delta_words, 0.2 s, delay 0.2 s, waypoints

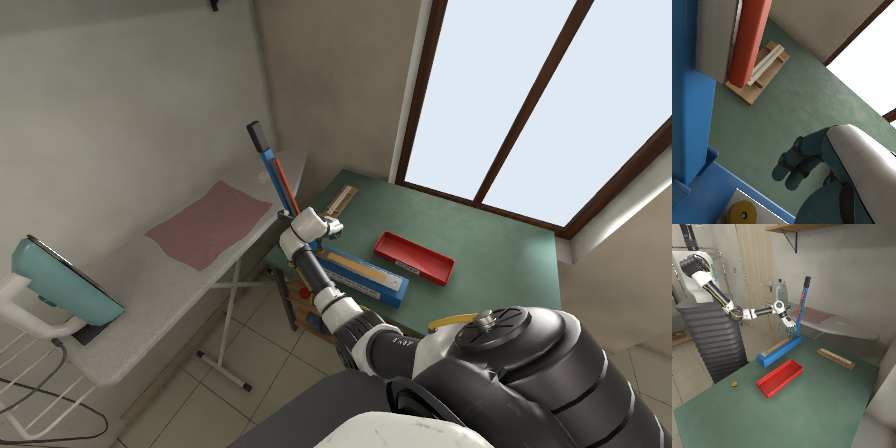R -37 663 551, -1 100 2, 43 -1 90, 38, tips 15 20 125, 24 73 125, 6 73 125, -10 40 66, -21 39 59. Base. Head -33 46. Camera 792, 0 72 69, 100 0 0

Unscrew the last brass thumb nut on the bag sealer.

R left 20 down 4 near 5 tipnear 1 cw 15 close 1t500500500i500500500m500500500r500500501l500500500 B500500500 E503499
